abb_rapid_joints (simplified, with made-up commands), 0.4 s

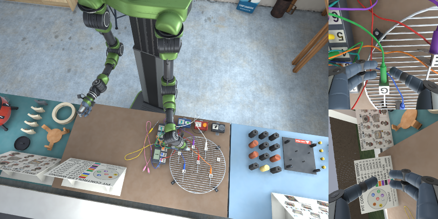R joints -12 -20 121 -69 -17 -121, 551 -198 1112, 81 -15 -57, -58 -7 -81, 22, tips 0 -20 129, 12 20 131, -12 19 131. L joints 25 6 90 -38 -83 -108, 447 470 922, -2 0 -100, -12 99 0, 23, tips 0 21 130, 12 -19 131, -12 -19 130. Torso joints 778. Base. Camera 814 514 2389, -37 -16 -91, -39 92 0
T_ROB_R: MoveAbsJ [-11.6,-19.7,120.7,-69.4,-16.7,-121.4], v10, fine, tool0;
T_ROB_R: g_MoveTo 21.9;
T_ROB_R: Set_thumb [0.0,-19.6,129.2];
T_ROB_R: Set_index [11.5,19.7,130.9];
T_ROB_R: Set_middle [-11.5,19.0,131.0];
T_ROB_L: MoveAbsJ [25.4,5.6,90.0,-38.1,-83.4,-108.3], v10, fine, tool0;
T_ROB_L: g_MoveTo 23.4;
T_ROB_L: Set_thumb [0.0,21.1,129.9];
T_ROB_L: Set_index [11.5,-19.4,130.8];
T_ROB_L: Set_middle [-11.5,-19.3,130.4];
Set_torso [778.0];
Set_base [0.0,0.0,0.0];

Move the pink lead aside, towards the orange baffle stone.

T_ROB_R: MoveAbsJ [-12.3,-19.7,120.6,-68.2,-17.3,-122.2], v20, fine, tool0;
T_ROB_R: g_MoveTo 22.1;
T_ROB_R: Set_thumb [0.0,-19.7,129.3];
T_ROB_R: Set_index [11.5,20.7,130.8];
T_ROB_R: Set_middle [-11.5,19.1,130.9];
T_ROB_L: MoveAbsJ [25.5,5.5,91.3,-38.0,-84.3,-109.1], v20, fine, tool0;
T_ROB_L: g_MoveTo 22.9;
T_ROB_L: Set_thumb [0.0,20.6,129.6];
T_ROB_L: Set_index [11.5,-19.3,130.6];
T_ROB_L: Set_middle [-11.5,-19.1,130.2];
Set_base [-0.2,0.0,0.0];
